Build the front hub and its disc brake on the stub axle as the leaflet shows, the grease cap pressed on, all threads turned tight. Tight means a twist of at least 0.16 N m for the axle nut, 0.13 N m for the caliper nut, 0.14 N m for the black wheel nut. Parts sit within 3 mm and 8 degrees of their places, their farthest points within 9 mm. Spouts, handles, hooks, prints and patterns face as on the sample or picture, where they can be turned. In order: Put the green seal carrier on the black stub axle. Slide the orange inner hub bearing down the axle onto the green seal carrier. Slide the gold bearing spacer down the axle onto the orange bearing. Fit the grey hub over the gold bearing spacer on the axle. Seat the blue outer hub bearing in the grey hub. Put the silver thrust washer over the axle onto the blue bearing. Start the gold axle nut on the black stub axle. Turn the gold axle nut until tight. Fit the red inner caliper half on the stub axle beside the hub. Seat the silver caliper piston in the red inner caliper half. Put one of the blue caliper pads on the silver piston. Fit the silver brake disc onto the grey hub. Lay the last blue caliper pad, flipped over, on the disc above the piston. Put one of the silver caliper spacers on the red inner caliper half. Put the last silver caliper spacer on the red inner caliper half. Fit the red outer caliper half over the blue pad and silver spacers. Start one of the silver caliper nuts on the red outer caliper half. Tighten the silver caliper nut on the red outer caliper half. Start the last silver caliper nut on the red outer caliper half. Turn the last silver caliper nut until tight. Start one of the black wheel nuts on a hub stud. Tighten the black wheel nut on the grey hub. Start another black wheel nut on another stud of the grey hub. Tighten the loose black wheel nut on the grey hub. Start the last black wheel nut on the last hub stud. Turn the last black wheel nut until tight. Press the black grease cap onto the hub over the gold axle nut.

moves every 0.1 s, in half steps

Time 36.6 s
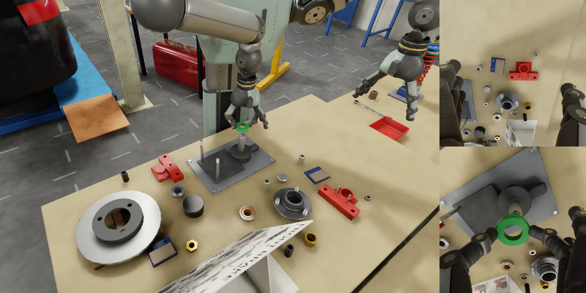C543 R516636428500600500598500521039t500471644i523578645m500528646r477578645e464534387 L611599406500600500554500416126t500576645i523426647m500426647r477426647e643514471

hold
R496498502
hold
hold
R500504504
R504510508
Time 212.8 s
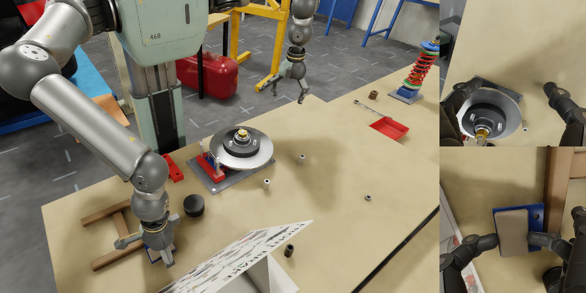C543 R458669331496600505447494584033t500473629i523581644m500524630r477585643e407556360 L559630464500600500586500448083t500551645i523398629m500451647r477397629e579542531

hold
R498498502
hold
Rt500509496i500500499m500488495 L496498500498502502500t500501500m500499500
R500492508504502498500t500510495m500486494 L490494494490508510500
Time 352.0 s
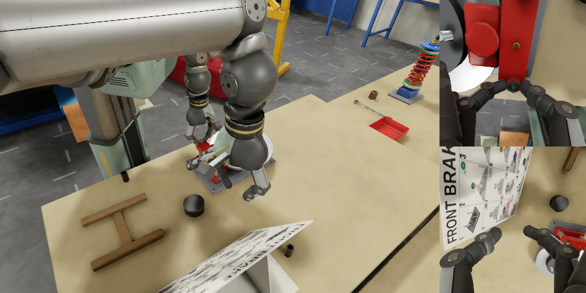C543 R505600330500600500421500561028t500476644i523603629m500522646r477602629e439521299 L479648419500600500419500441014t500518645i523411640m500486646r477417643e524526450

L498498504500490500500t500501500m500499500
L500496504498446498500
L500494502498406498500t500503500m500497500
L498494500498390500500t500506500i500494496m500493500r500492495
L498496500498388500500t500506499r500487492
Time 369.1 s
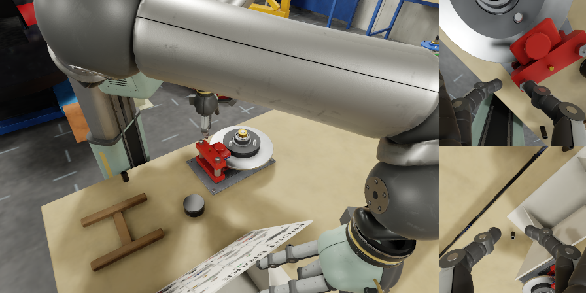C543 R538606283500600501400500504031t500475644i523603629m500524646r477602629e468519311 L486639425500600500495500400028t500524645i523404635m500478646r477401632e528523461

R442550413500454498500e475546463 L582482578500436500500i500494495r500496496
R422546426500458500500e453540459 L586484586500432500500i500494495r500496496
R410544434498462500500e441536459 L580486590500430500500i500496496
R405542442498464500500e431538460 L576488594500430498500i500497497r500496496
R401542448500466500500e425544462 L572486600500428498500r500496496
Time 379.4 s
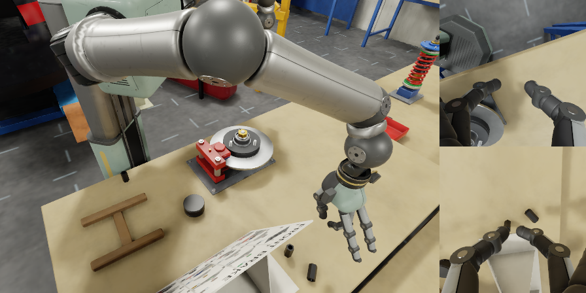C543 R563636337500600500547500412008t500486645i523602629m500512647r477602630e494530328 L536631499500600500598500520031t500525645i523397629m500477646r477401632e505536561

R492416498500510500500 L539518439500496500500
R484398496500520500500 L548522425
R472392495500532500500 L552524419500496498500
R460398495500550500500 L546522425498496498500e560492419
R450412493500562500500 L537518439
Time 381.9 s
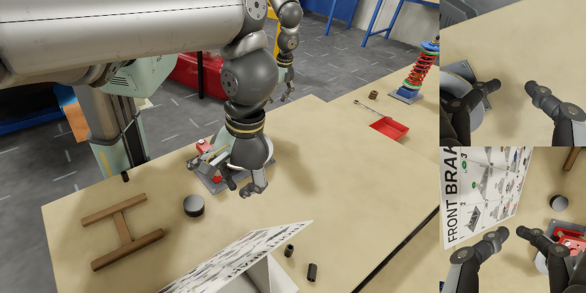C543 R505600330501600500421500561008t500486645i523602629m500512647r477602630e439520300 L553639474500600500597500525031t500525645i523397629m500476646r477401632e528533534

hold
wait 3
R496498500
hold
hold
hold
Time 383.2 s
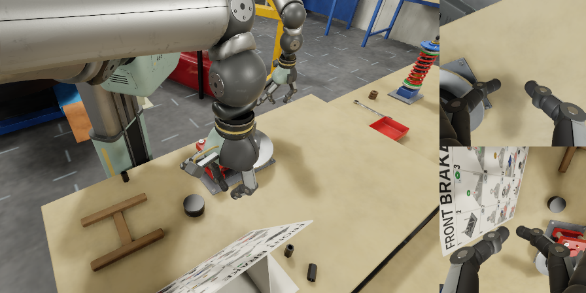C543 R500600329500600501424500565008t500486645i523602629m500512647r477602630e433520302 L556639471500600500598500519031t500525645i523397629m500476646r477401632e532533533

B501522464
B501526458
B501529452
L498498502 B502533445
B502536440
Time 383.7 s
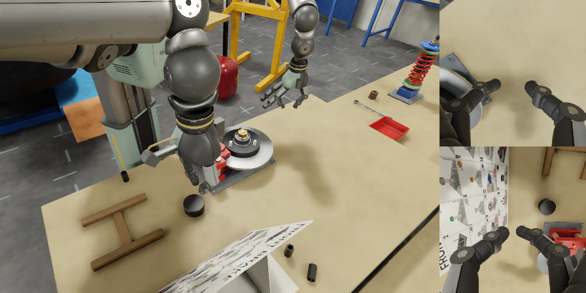C543 R484600332501600500437500577008t500486645i523602629m500512647r477602630e415520317 L564639462500600500600500501031t500525645i523397629m500476646r477401632e551533527

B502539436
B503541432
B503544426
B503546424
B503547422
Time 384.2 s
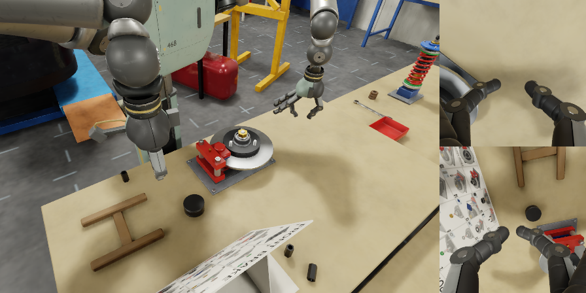C543 R464600341501600500457500590008t500486645i523602629m500512647r477602630e391520345 L573639448500600500597500478031t500525645i523397629m500476646r477401632e577533512

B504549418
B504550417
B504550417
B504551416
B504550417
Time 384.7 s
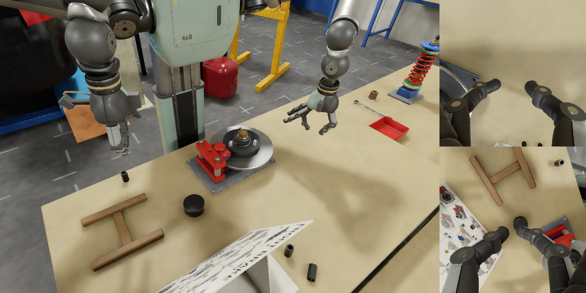C543 R439600361501600500490500600008t500486645i523602629m500512647r477602630e373520385 L578639424500600500584500446031t500525645i523397629m500476646r477401632e602533486

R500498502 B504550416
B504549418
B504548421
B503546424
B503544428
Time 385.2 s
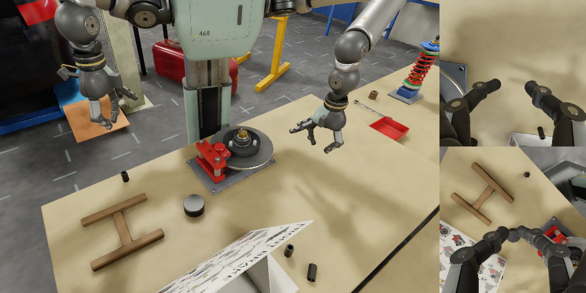C543 R425600384501600500520500598008t500486645i523602629m500512647r477602630e369520427 L576639403500600500564500423031t500525645i523397629m500476646r477401632e618533455

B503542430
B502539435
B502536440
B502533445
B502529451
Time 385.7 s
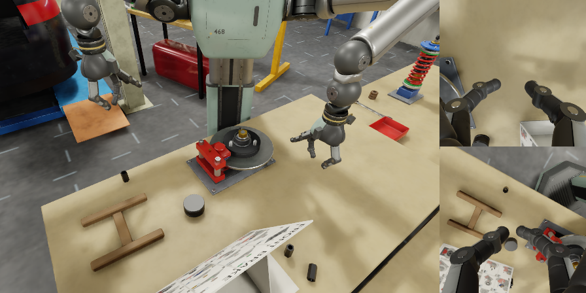C543 R419600404500600500542500591008t500486645i523602629m500512647r477602630e374520460 L570639388500600500545500411031t500525645i523397629m500476646r477401632e623533427

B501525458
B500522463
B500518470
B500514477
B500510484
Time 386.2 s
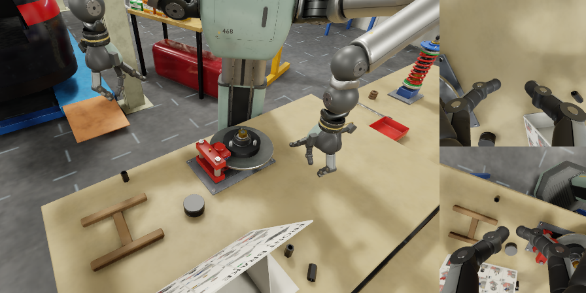C543 R418600415500600500553500585008t500486645i523602629m500512647r477602630e381520477 L566639381500600500534500406031t500525645i523397629m500476646r477401632e623533412

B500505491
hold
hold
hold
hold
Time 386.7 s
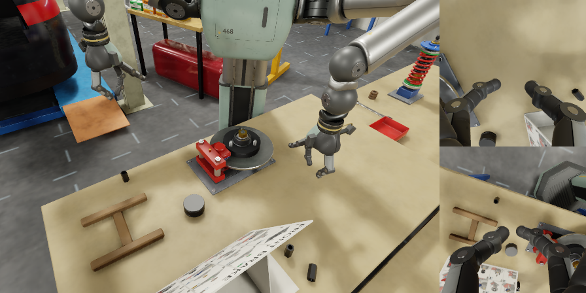C543 R417600415500600500553500585008t500486645i523602629m500512647r477602630e381520479 L565639380500600500533500406031t500525645i523397629m500476646r477401632e623533411

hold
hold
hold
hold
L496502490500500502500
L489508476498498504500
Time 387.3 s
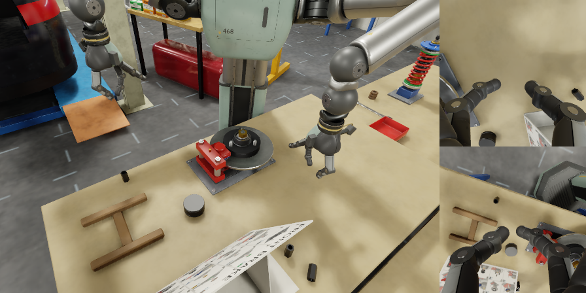C543 R417600416500600500553500585008t500486645i523602629m500512647r477602630e381520479 L565639379499600500533500406031t500525645i523397629m500476646r477401632e622533410

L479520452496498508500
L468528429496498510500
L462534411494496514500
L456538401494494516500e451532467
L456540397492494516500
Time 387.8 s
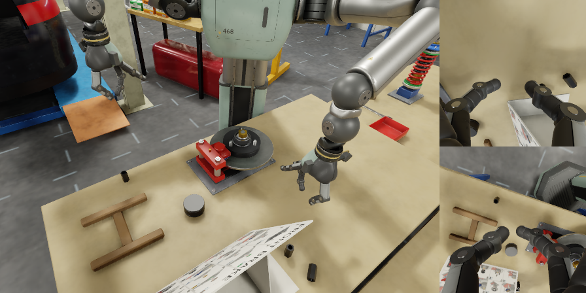C543 R417600415500600500553500585008t500486645i523602629m500512647r477602630e381520479 L556647359489599497536501407031t500525645i523397629m500476646r477401632e613540404

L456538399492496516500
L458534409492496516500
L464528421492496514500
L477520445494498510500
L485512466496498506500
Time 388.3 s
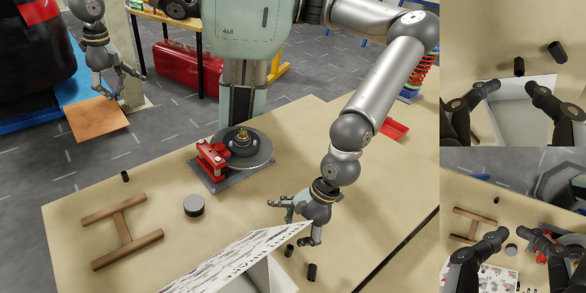C543 R417600415500600500553500585008t500486645i523602629m500512647r477602630e381520480 L546656335478597491539501408031t500526645i523397629m500476646r477401632e600551397

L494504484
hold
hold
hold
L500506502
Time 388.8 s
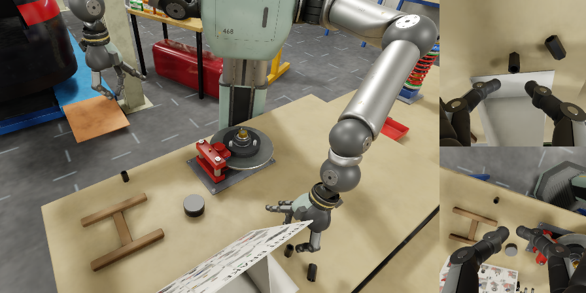C543 R417600416500600500553500585008t500486645i523602629m500512647r477602630e381520480 L545657333477597490540500408031t500526645i523397629m500476646r477401632e599552397

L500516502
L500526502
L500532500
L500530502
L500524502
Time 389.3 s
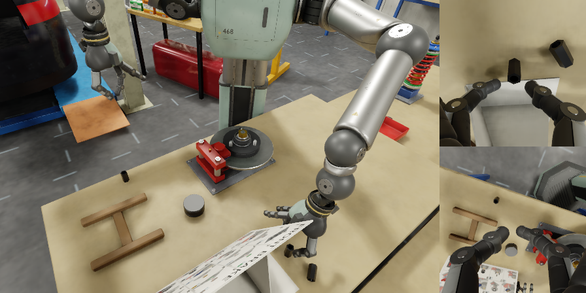C543 R417600415500600500553500585008t500486645i523602629m500512647r477602630e381520479 L545664333477597490540500408031t500526645i523397629m500476646r477401632e597556396

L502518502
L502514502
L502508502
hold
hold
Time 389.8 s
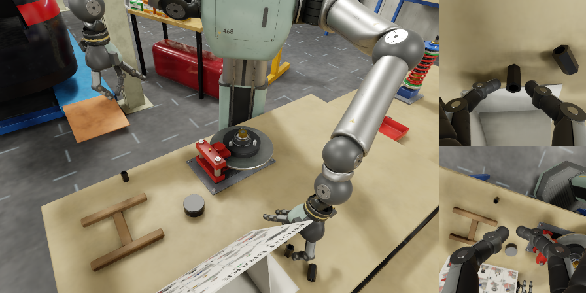C543 R417600415500600500553500585008t500486645i523602629m500512647r477602630e381520479 L545667333477597490540500408031t500525645i523397629m500476646r477401632e596559396

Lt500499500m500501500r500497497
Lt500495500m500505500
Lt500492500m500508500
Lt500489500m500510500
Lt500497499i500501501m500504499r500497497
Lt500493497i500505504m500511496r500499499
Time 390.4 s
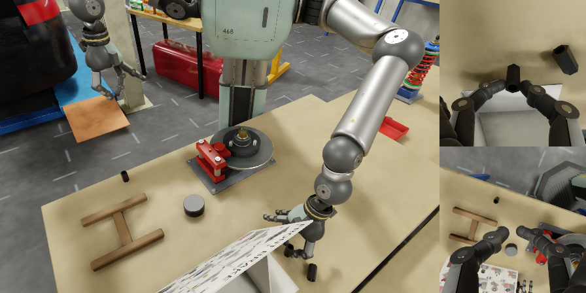C543 R417600415500600500553500585008t500486645i523602629m500512647r477602630e381520479 L545667333477597490540500408017t500518645i523398629m500484646r477402633e596559396

Lt500489496i500506505m500517493r500502502
Lt500488496i500506505m500518493r500505504
Li500506505r500505504
L500494502i500506505r500505504
L500488502i500507505r500504503
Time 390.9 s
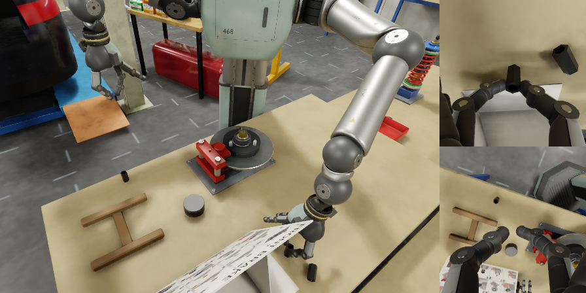C543 R417600415500600500553500585008t500486645i523602629m500512647r477602630e381520479 L545667333477597490540500408014t500517644i523407637m500485646r477408638e596559396

L502482502i500507504r500503502
L502478506i500506504
L496468516500498502500i500507504r500502501e510476502
L491458530500496500500
L481462554500492500500r500503502
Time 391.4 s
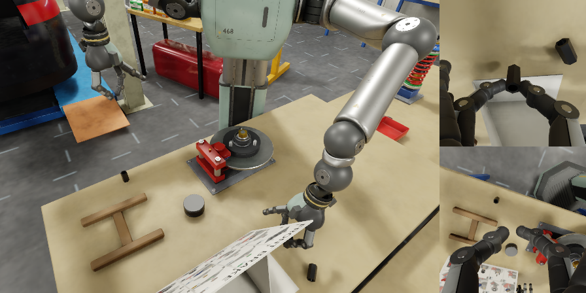C543 R417600415500600500553500585008t500486645i523602629m500512647r477602630e381520479 L543659337477597489542500409013t500517644i523417643m500486646r477412640e599553397

L472470577500486500500i500503501r500504502
L464472589500484500500
L462472593500484500500i500503501r500502501
L462474595500484500500i500503501r500503501e512486506
L460474595500484500500e502484502
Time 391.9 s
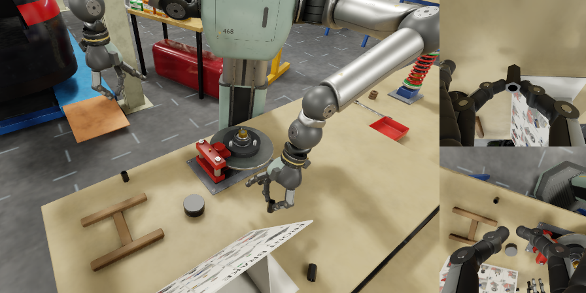C543 R417600416500600500553500585008t500486645i523602629m500512647r477602630e381520479 L533652361478597486555500417013t500517644i523421644m500485646r477417643e607548400

L460474597500484500500i500502501r500503502e492488498
L460472595500484500500r500504502e488486496
L462474595500484500500
L462474595500484502500r500501500
L460474595500482502500r500501500
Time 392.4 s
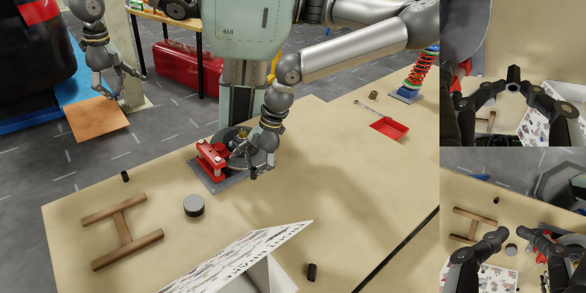C543 R417600415500600500553500585008t500486645i523602629m500512647r477602630e382520479 L521645387480596482568500426013t500517644i523423645m500486646r477421645e603545399

L460472595502482500500
L460474595502484500500e424478486
L460474593500484500500
L464474591500484500500
L466476587500484502500
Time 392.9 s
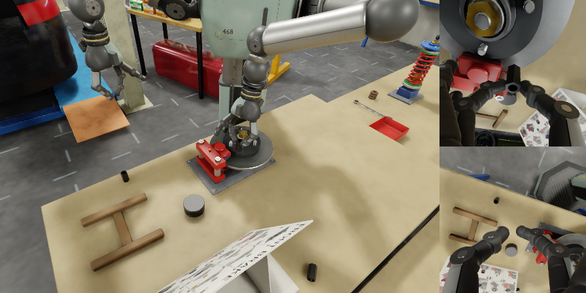C543 R417600415500600500553500585008t500486645i523602629m500512647r477602630e382520479 L510639412483597480578501437013t500517644i523423645m500486646r477422645e583540395

L472484573500486502500e412470504
L479494555500488500500e420462510
L489506534e448480507
L496512518502498500500
L502508506
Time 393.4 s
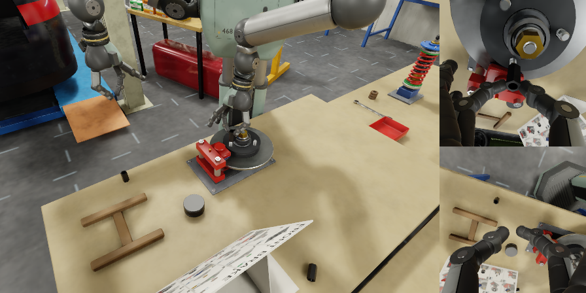C543 R417600416501600500553500585008t500486645i523602629m500512647r477602630e382520479 L506639423485597479582501443013t500517644i523423645m500486646r477422645e565535397

hold
hold
hold
L500498502
hold
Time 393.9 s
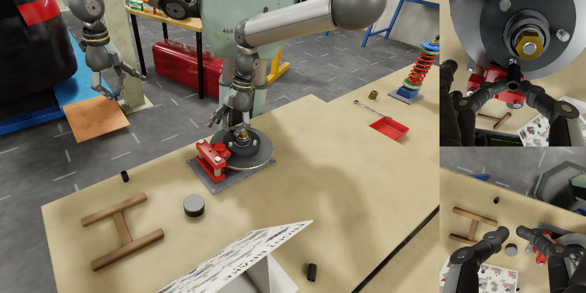C543 R417600416500600500553500585008t500486645i523602629m500512647r477602630e382520479 L506639423485597480582501443013t500517644i523423645m500486646r477422645e565535397

L500498500502500500500
L498498498508500502500
L498498498510500502500
L500504500
L500508502
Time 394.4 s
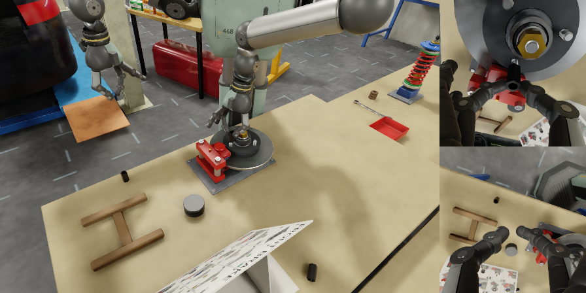C543 R417600415500600500553500585008t500486645i523602629m500512647r477602630e382520479 L505640422484598485582504443013t500517644i523423645m500486646r477422645e569536396

L500510502
L502512502
L502512502
L502512502
L502510502
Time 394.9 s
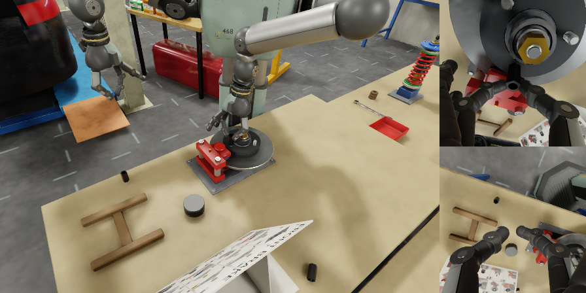C543 R417600415500600500553500585008t500486645i523602629m500512647r477602630e382520479 L505644422484598484582504443013t500517644i523423645m500486646r477422645e568539395

L502506502
hold
L500502502
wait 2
Lt500494498m500509497
L500500502t500501500m500501500
Lm500499500
L500500502500496500500
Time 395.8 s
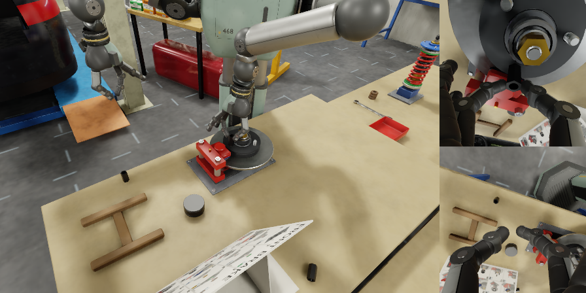C543 R417600416500600500553500585008t500486645i523602629m500512647r477602630e382520479 L505644422484598484582504443016t500519645i523423645m500485646r477422645e568540395

L500498502504476500500t500500499m500499500
L500494502510454498500t500501500m500499500
L500492502514434498500t500504500m500496500e484498502
L500494502516422496500e488498500
L502498502518416496500t500503500e486488504
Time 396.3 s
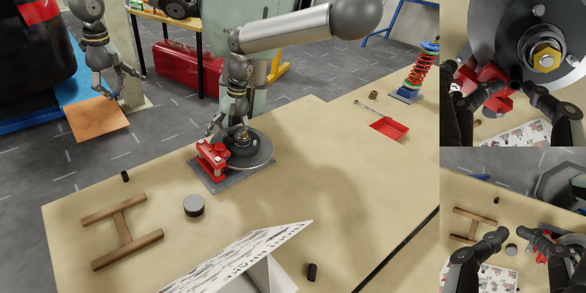C543 R417600415500600500553500585008t500486645i523602629m500512647r477602630e381520479 L505643422493599489599505486023t500523645i523423645m500482646r477422645e565540396

L502502502518416496500e490488504
L502502500514428496500t500500499i500495498m500499500r500496498
L502506500512442498500t500498500i500475484m500501500r500475484
L504504500506466500500t500496500m500504500
hold
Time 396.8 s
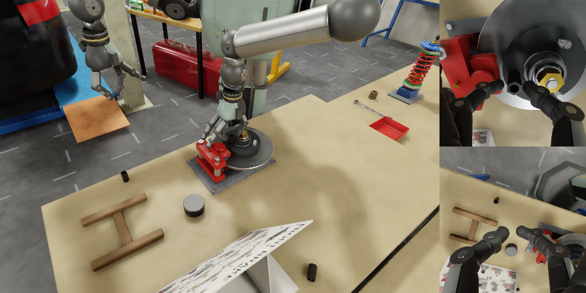C543 R417600415500600500553500585008t500486645i523602629m500512647r477602630e382520479 L505644422500600500590500544023t500522645i523404634m500482646r477403634e564541396

L502498504500500500500t500496500m500504500
Lt500496500m500503500
L500498502500500500500t500496500
Lt500498499m500503499
Lt500494497i500504503m500510496r500502502
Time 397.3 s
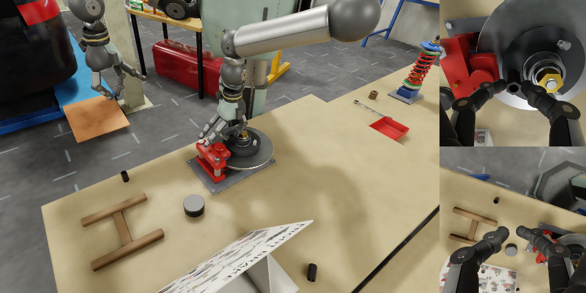C543 R417600416500600500553500585008t500486645i523602629m500512647r477602630e382520479 L505644422500600500590500544016t500519645i523398630m500485646r477397629e564541396

Lt500489496i500506505m500517493r500506505
Lt500488495i500506505m500517492r500508506
Lt500488496i500506505m500517493r500507505
Li500506505r500506505
Li500507505r500507504
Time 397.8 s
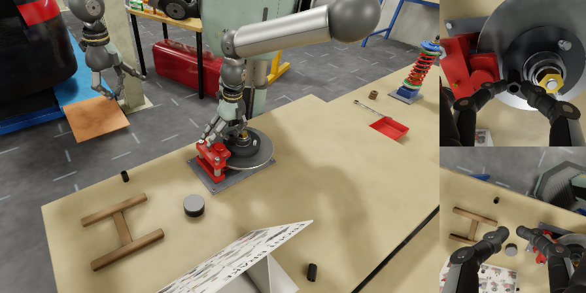C543 R417600415500600500553500585008t500486645i523602629m500512647r477602630e382520479 L505644422500600500590500544014t500518644i523407637m500487646r477406637e564541396

Lt500488495i500507504r500507504
Lr500504503
L502498502500508500500i500505503
L502498502500550500500i500507504
L502498502500594500500e490480506
